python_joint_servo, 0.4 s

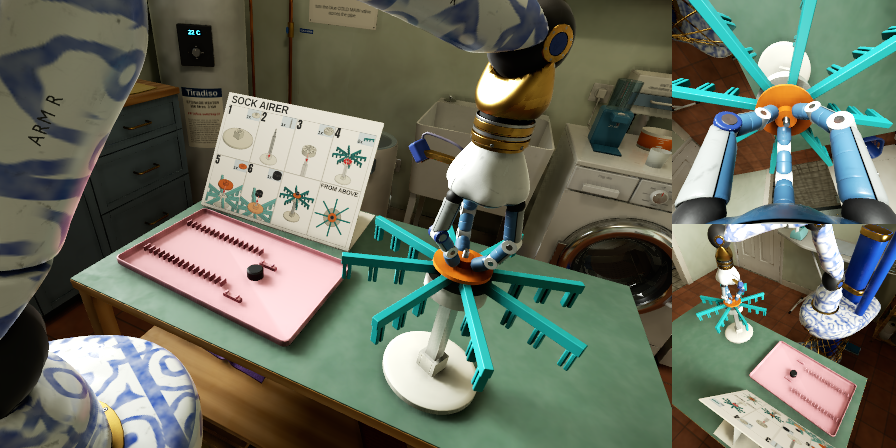R joints 5 26 -19 83 8 72 0, 532 -155 236, 1 -1 -100, 92 -40 1, 19, tips 0 -16 146, 17 9 146, -15 9 146. Torso joints 520. Camera 128 -316 514, 61 60 -53, 73 -68 8
arm.servo_j([0.081, 0.449, -0.329, 1.447, 0.143, 1.255, -0.008])
arm.gripper.move(0.019)
arm.move_thumb(0.000, -0.016, 0.146)
arm.move_index(0.017, 0.009, 0.146)
arm.move_middle(-0.015, 0.009, 0.146)
torso.move(0.520)

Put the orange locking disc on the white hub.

arm.servo_j([0.081, 0.450, -0.329, 1.448, 0.143, 1.253, -0.008])
arm.gripper.move(0.021)
arm.move_thumb(0.000, -0.017, 0.146)
arm.move_index(0.018, 0.010, 0.146)
arm.move_middle(-0.017, 0.010, 0.146)
